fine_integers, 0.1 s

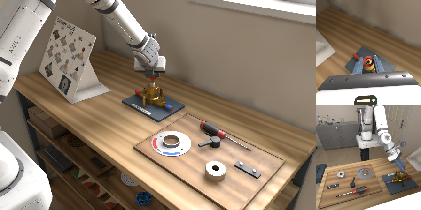R 715 84 147, 55 44 -71, 63 -77 2, 30. Base. Camera -15 -664 639, 61 60 -52, 70 -72 -1
71496,8373,14722,-25435,-9185,-10463,3015,0,0,0

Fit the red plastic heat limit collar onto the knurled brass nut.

71389,8451,14642,-25435,-9184,-10463,0,13,-2,4
